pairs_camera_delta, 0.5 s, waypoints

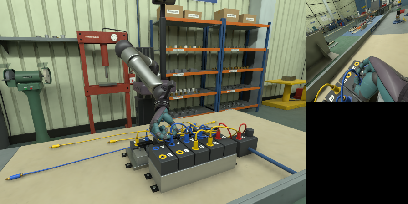R 67 127 553, 54 72 -44, -78 22 -59, 2, tips 18 35 106, 19 59 108, 7 45 63, -10 44 56, -22 42 51. Base. Camera 1212, -3 -97 -25

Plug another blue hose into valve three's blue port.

position x=+2 y=+10 z=+4 rotation rx=+0.3 ry=+0.0 rz=-0.2 grip=-2 thumb thumb_x=+5 thumb_y=+29 thumb_z=-21 index index_x=+7 index_y=-29 index_z=-27 middle middle_x=+0 middle_y=+0 middle_z=-1 ring ring_x=+0 ring_y=+0 ring_z=+0 little little_x=+1 little_y=-1 little_z=-1 | base forward=+0 left=+0 turn_left=+0.0
